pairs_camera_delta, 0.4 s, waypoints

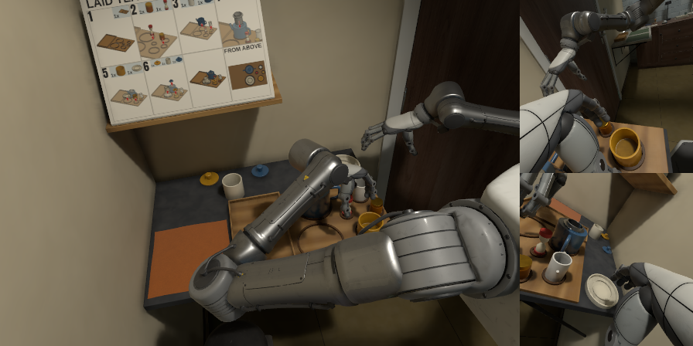R 412 -67 1150, -1 72 69, -97 -17 17, 104, tips 7 -27 125, 25 130 124, 7 129 124, -11 130 121. L 266 82 962, 31 83 46, -72 52 -45, 76, tips 11 -4 134, 25 -97 136, 6 -97 135, -11 -43 71. Base. Camera 1744, -11 -74 -67

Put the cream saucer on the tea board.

R: position x=-96 y=-1 z=+64 rotation rx=-0.5 ry=+1.1 rz=-3.6 thumb thumb_x=-1 thumb_y=+2 thumb_z=+1 index index_x=+0 index_y=-3 index_z=+2 middle middle_x=+0 middle_y=-1 middle_z=+1 ring ring_x=+0 ring_y=-2 ring_z=+1 | L: position x=-112 y=-52 z=-33 rotation rx=+2.0 ry=-12.7 rz=-6.1 grip=+1 thumb thumb_x=+0 thumb_y=+0 thumb_z=+0 index index_x=+0 index_y=-1 index_z=+0 middle middle_x=+0 middle_y=+0 middle_z=+0 ring ring_x=+0 ring_y=+0 ring_z=+0 | base forward=+0 left=+0 turn_left=+0.0
